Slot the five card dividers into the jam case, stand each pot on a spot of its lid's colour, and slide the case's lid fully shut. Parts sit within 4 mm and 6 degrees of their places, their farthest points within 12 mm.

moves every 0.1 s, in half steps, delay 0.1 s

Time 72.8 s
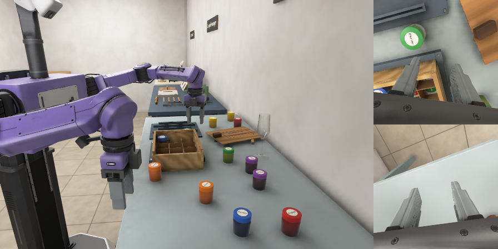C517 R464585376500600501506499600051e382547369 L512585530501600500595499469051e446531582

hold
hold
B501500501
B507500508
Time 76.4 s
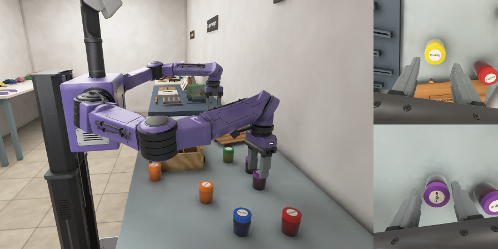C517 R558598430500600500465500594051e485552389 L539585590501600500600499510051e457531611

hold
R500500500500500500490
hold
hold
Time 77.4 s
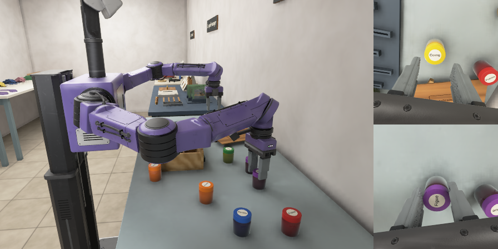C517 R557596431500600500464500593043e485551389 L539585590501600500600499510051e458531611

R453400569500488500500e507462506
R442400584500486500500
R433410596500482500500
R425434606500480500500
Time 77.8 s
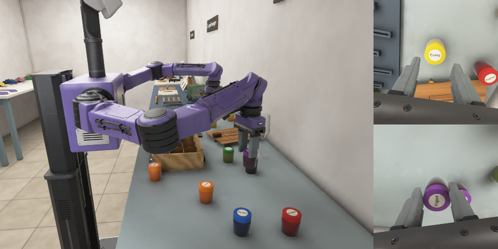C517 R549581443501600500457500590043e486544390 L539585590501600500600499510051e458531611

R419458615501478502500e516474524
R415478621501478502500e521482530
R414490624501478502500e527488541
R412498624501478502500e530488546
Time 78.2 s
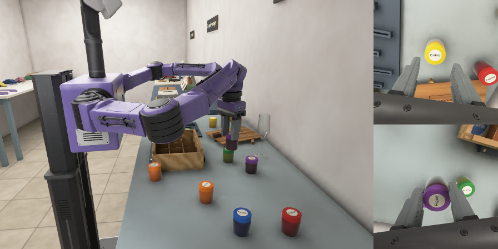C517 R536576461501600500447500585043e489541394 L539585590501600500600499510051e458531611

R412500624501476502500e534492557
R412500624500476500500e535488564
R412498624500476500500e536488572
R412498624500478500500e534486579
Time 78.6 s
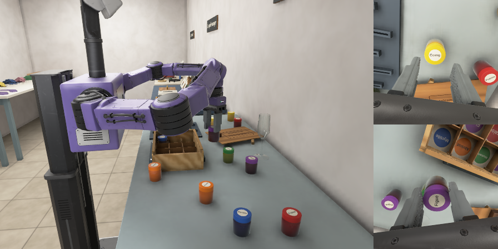C517 R524576478500600500438500578043e493539401 L539585590501600500600499510051e458531611

R414500624501478502500e532488584
R414500622501478502500e530486594
R417500618500478500500e525486598
R426498604502480499500e518490588
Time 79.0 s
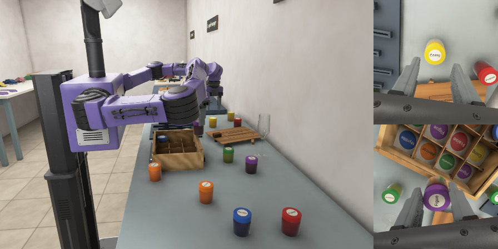C517 R509576500500600499428500569043e499536418 L539585590501600500600499510051e458531611

R440500585502484499500e512490577
R462502554e507498549
R481508527
R493530509
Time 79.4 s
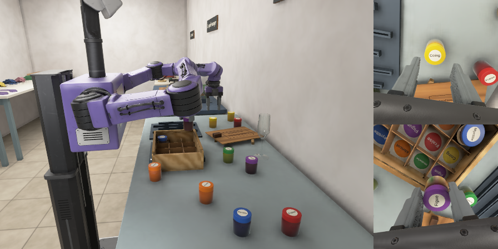C517 R501576511501600500423501564043e501535428 L539585590501600500600499510051e458531611

R497552503
R500564500e504548500
R500562500
R500542500
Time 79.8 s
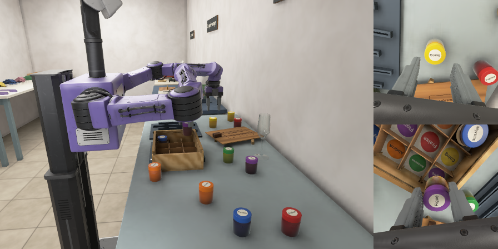C517 R501585511500600500423500564043e501542428 L539585590501600500600499510051e457531611

hold
R499508498
hold
hold
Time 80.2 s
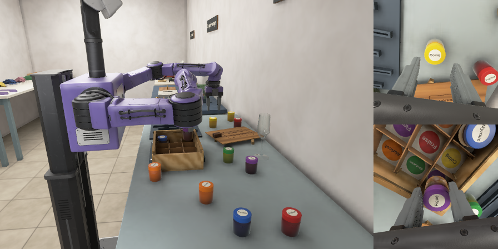C517 R501588511500600500423500564043e501544428 L539585590501600500600499510051e457531611

hold
R501510502
R501522502
R499532503
R498536501
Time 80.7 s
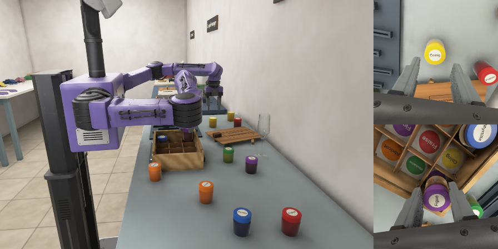C517 R501590511500600500423500564043e501545428 L539585590501600500600499510051e457531611

R500534500
R500530500e499528498
R500524500
R500522500
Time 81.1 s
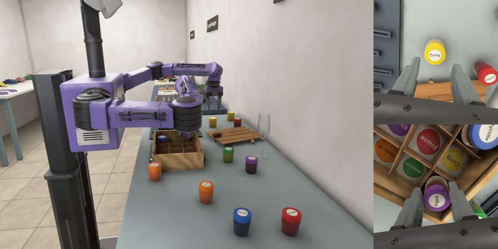C517 R501595511500600500423500564043e501549428 L539585590501600500600499510051e457531611

R500514500
hold
hold
hold
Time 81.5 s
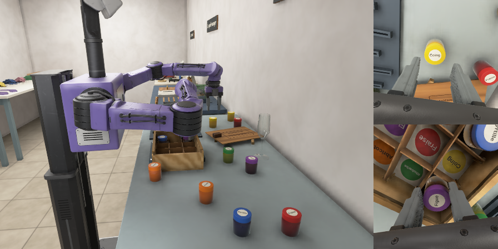C517 R501598512500600500423500564043e501550428 L539585590501600500600499510051e457531611

R500500500500500500503
hold
R500494500 L500502500
R500464500 L498518501
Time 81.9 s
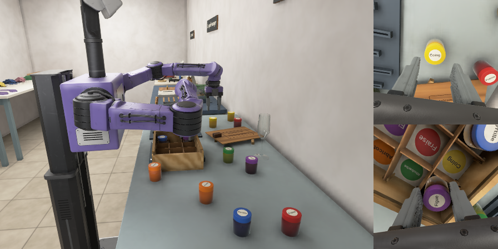C517 R501598512500600500423500564046e501550428 L539585590501600500600499510051e457531611

R500432500e501452502 L498536501
R499424498e500448500 L496552502
R503436492498498501505e499460498 L496560502501500502500
R513462469e496480476 L498560501
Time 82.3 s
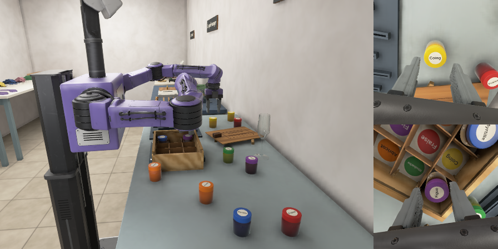C517 R501589511500600500423500564046e501543428 L539591590501600500600499510051e458534611

R528482441e491494447 L500552500
R543494409501500502500e483510412 L500536500500500500500
R555498385e475514396 L499518498500500500490
R561498369e467518386
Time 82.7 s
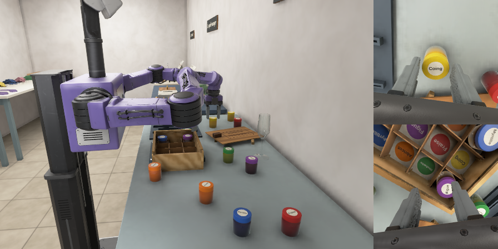C517 R506585502500600500422500563051e499544417 L539599590500600500600500510051e458536612

R563500362e458518387
R564502361e452516392
R566502361e447514401
R566500361e446510410
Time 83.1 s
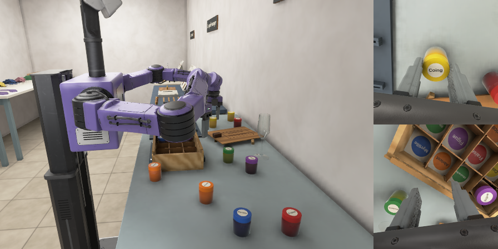C517 R516585481500600501422499563051e492546399 L539599590500600500600500510042e458536612

R566500361e444512421
R566500361e445510429
R564500361e446512438
R564502361
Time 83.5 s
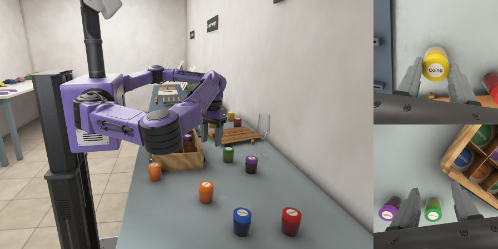C517 R527585459499600501422499563051e484548387 L539599590500600500600500510042e458536612

R564500361
R566500361
R566500361e466506471
R566500361e474508478
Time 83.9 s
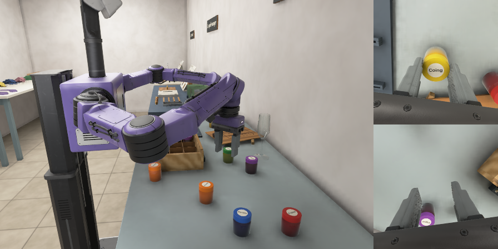C517 R537585437499600501422499563051e477549381 L539599590500600500600500510042e458536612

R564500361e481506484
R564500361e491506493
R564500361
R564500361
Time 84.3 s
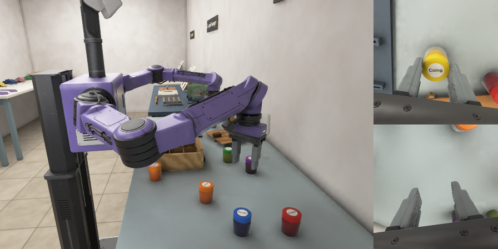C517 R548585415499600501422499563051e475550379 L539599590500600500600500510042e458536612

R565500363
R566500365e528500525
R564500370e539500536
R554506389e537500539
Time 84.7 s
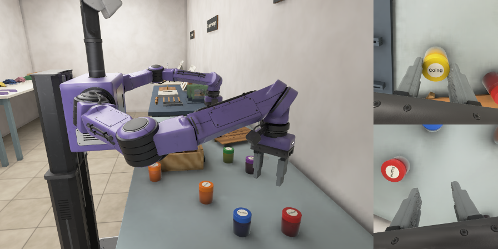C517 R559585394499600501422499563051e479550382 L539599590500600500600500510042e458536612

R541512414e531498535
R526526448e518504523
R514534475e506512510
R508532493
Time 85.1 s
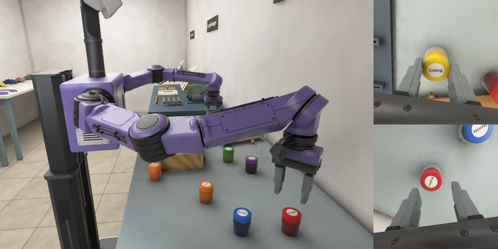C517 R564587381499600501423499563051e483549386 L539599590500600500600500510042e458536612

hold
hold
R501502502499500498500
hold
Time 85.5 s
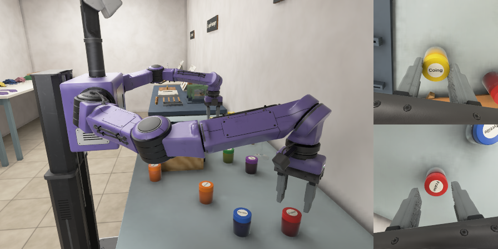C517 R565591380499600500423499563051e483551387 L539599590500600500600500510042e458536612

hold
hold
L493478488
L483450474
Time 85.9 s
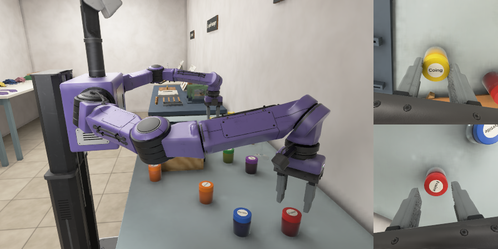C517 R565591380500600500423500563051e483551387 L539599590500600500600500510042e458536612

L470420454
L456404436e477460507
L445402419
L439410408
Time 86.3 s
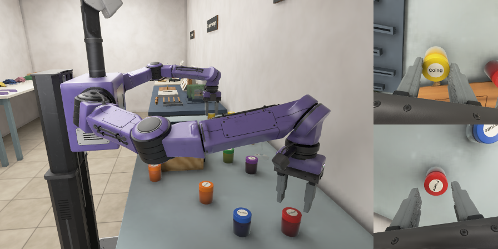C517 R565591380500600500423500563051e483551387 L534587582500600500600500510042e455530613

L433430400
L428452391
L423474385
L419488382e502476488
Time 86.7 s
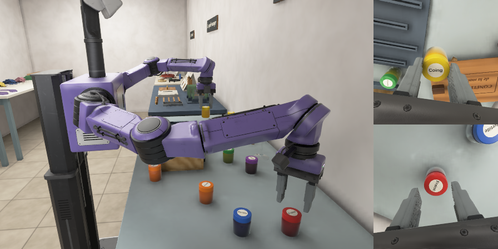C517 R565591380500600500423500563051e483551387 L524577567500600500600500510042e453523612

L419496380
L418498378
L418498378
L418498378
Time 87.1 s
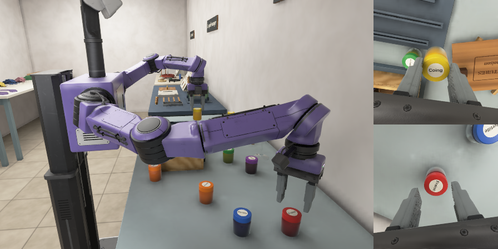C517 R565591380500600500423500563051e483551387 L512576548500600500600500510042e455518608

L418500378e527468455
L419500380e530468447
L419500382e532468441
L423500387e532466435
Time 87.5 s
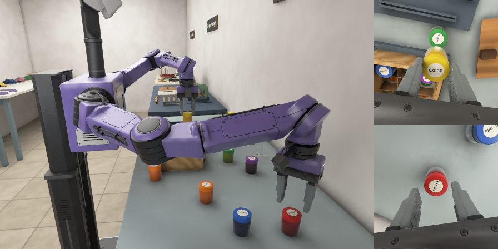C517 R565591380500600500423500563051e483551387 L499576528500600501600500510042e459513600

L435500405e526472442
L450500425
L468504455
L484512476
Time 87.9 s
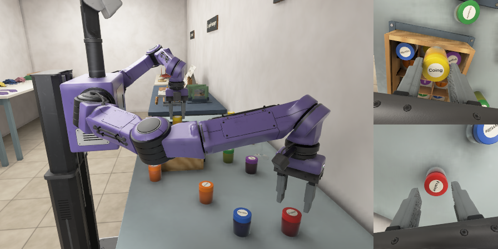C517 R565591380500600500423500563051e483551387 L489576514500600501600500510042e463509592

L494532491
L497554499
L500564500
L500560500e520530501
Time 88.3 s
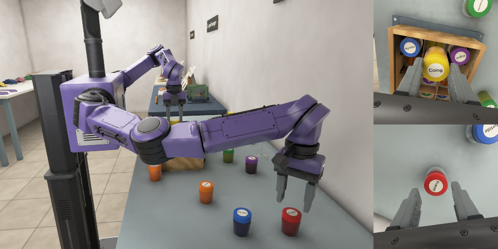C517 R565591380500600500423500563051e483551387 L488581512500600500600500510042e465511591

L500540500
hold
hold
hold
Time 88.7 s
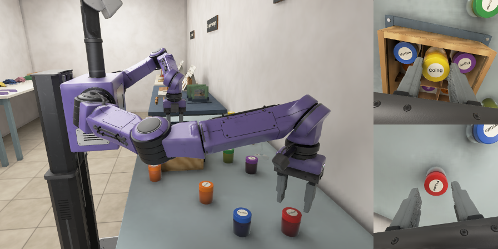C517 R565591380500600500423500563051e483551387 L488588512500600500600500510042e467514591

hold
L498510501
L499522503499500498500
L499532503
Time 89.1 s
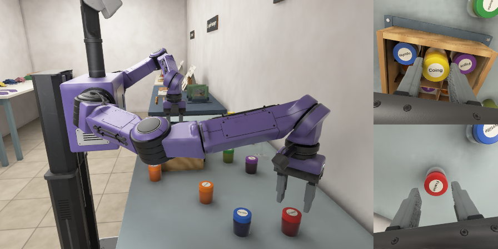C517 R565591380500600500423500563051e483551387 L488589512500600500600500510042e467514591

L501534502
L500532500
L500528500
L500524500
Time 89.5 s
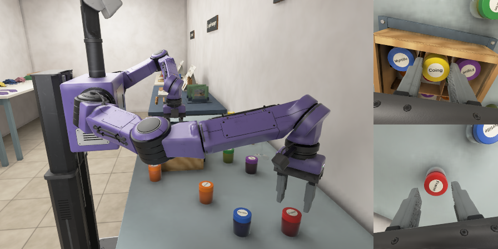C517 R565591380500600500423500563051e483551387 L488594512500600500600500510042e468516591

L498520501
L498514501
hold
hold
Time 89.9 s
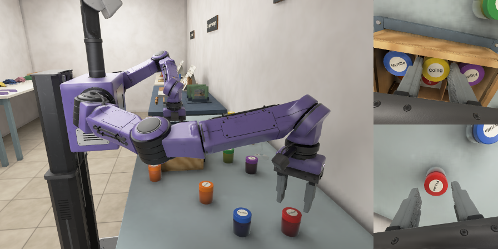C517 R565591380500600500423500563051e483551387 L488597512501600500600499510042e469517590

hold
L500500500
hold
L500500500500500500503
hold
R500502500 L500496500
R500510500 L500466500e492492507
R501520502 L500436500
R501530502500502500500 L499424503
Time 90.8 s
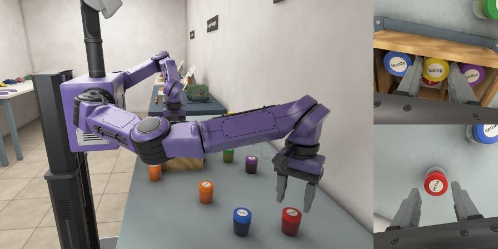C517 R566592380500600500423500563051e483552387 L488595512500600500600500510045e468516591

R498534501 L497432510500498500506
R500536500 L493456535500496500500
R500532500 L488478565500494500500e457500559
R501522502 L482492598500492500500e439516588
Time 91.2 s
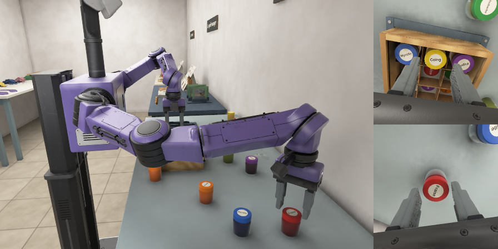C517 R565597380500600500423500564051e482553386 L488585515501600500599499511051e463512595

R499510503500500500490 L474498623501490502500e418528607
L472500637501490502500e401536612
R498500501 L469500642501490502500e387546609
L468500645500490500500e373558602
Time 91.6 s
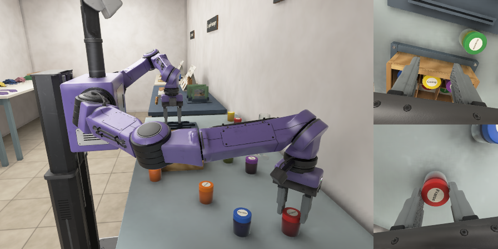C517 R565599380500600500423500564043e482554386 L484584534501600499599500516051e449518612

L468502645501488502500e365572594
L466502645503488501500
L464502644503488501500
L461500643503488501500
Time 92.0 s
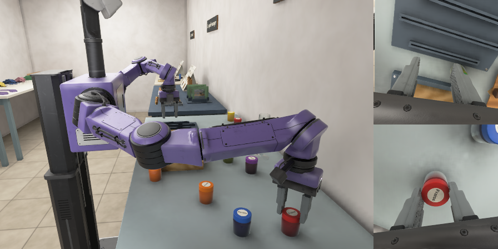C517 R565599380500600500423500564043e482554386 L479584556501600499598500522051e426530626

L459500642503488501500
L457502643503490501500
L454502642503490501500
L452502641503490501500
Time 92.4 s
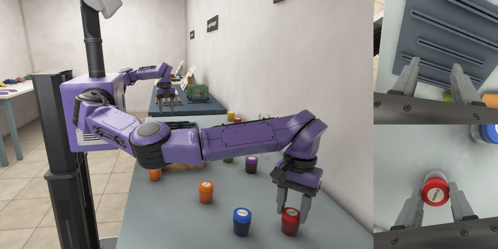C517 R565599380500600500423500564043e482554386 L472584579501600499596499528051e404548629

L450502641503488501500
L450502641503488501500
L448502642501488502500e408542464
L447502640503488501500e415514466
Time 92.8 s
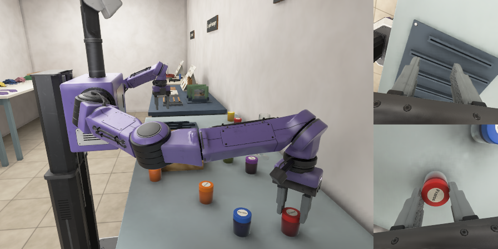C517 R565599380500600500423500564043e482554386 L464584601501600499594499534051e388562624

L447500636503488501500e425494470
L452500621503490501500e443482476
L460498598503492501500
L474500564
